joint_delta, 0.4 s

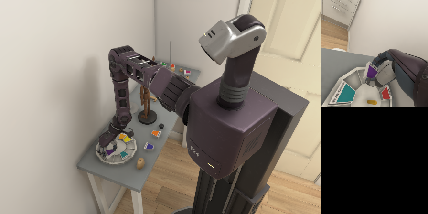R joints -48 89 -34 100 115 33 -20, 207 -454 64, 2 1 -100, 99 -15 1, 37, tips 12 14 104, 20 64 105, 6 64 105, -8 35 47, -18 35 43. Torso joints 822. Base. Camera 493 254 1042, -46 -56 -69, -77 64 0

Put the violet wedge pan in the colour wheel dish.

R548451517369206397702486t501518496i499491498m500492498r499501499l500501499 B500500500
